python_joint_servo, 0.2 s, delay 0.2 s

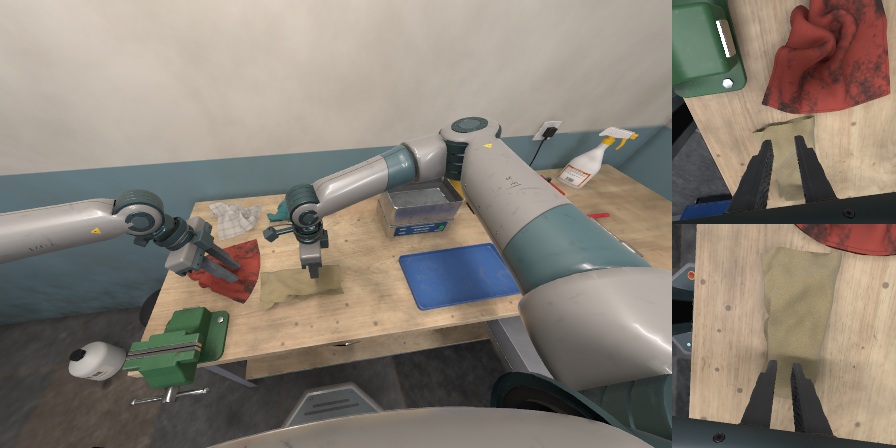R joints 88 15 -106 113 82 -76 10, 473 7 1000, 0 0 -100, 100 -1 0, 19. L joints 87 61 -103 124 -90 60 -28, 480 226 1033, 0 -35 -94, 100 1 0, 29. Torso joints 854. Base. Head -8 48. Camera 134 -9 1577, 66 -9 -75, -14 -99 0
right.servo_j([1.543, 0.262, -1.848, 1.978, 1.431, -1.323, 0.172])
right.gripper.move(0.019)
left.servo_j([1.522, 1.058, -1.789, 2.171, -1.574, 1.054, -0.491])
left.gripper.move(0.029)
torso.move(0.854)
base.move(0.000, 0.000, 0.000)
head.move(-0.140, 0.839)

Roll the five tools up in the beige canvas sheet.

right.servo_j([1.522, 0.359, -1.886, 2.112, 1.355, -1.313, 0.210])
right.gripper.move(0.012)
left.servo_j([1.491, 0.849, -1.858, 2.266, -1.824, 1.204, -0.112])
left.gripper.move(0.016)
